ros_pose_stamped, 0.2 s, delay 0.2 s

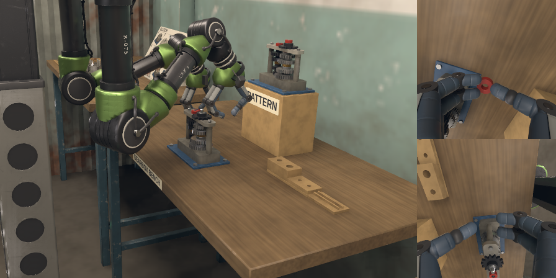R 410 -99 178, 0 0 -100, -100 0 0, 26, tips 0 -22 129, 12 21 130, -12 21 130. L 473 218 101, 1 0 -100, 97 25 1, 12, tips 0 14 128, 12 -15 131, -12 -16 131. Base. Camera -190 -1169 529, 43 84 -32, 90 -44 3
right_pose: {position: {x: 0.4104, y: -0.0990, z: 0.1775}, orientation: {x: 0.707, y: -0.707, z: -0.002, w: 0.000}}
right_gripper: {position: 0.0264}
right_thumb: {thumb_x: 0.0000, thumb_y: -0.0221, thumb_z: 0.1292}
right_index: {index_x: 0.0115, index_y: 0.0214, index_z: 0.1305}
right_middle: {middle_x: -0.0115, middle_y: 0.0212, middle_z: 0.1305}
left_pose: {position: {x: 0.4730, y: 0.2179, z: 0.1015}, orientation: {x: 0.612, y: 0.791, z: 0.004, w: 0.003}}
left_gripper: {position: 0.0125}
left_thumb: {thumb_x: 0.0000, thumb_y: 0.0141, thumb_z: 0.1277}
left_index: {index_x: 0.0115, index_y: -0.0154, index_z: 0.1310}
left_middle: {middle_x: -0.0115, middle_y: -0.0155, middle_z: 0.1311}
base: {forward: 0.0000, left: 0.0000, turn_left: 0.000}

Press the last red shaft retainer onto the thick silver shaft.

right_pose: {position: {x: 0.4105, y: -0.0990, z: 0.1775}, orientation: {x: 0.707, y: -0.707, z: -0.002, w: 0.000}}
right_gripper: {position: 0.0266}
right_thumb: {thumb_x: 0.0000, thumb_y: -0.0224, thumb_z: 0.1293}
right_index: {index_x: 0.0115, index_y: 0.0215, index_z: 0.1304}
right_middle: {middle_x: -0.0115, middle_y: 0.0216, middle_z: 0.1304}
left_pose: {position: {x: 0.4460, y: 0.1498, z: 0.1769}, orientation: {x: 0.652, y: 0.758, z: 0.000, w: 0.001}}
left_gripper: {position: 0.0000}
left_thumb: {thumb_x: 0.0000, thumb_y: 0.0067, thumb_z: 0.1240}
left_index: {index_x: 0.0115, index_y: -0.0065, index_z: 0.1264}
left_middle: {middle_x: -0.0115, middle_y: -0.0066, middle_z: 0.1252}
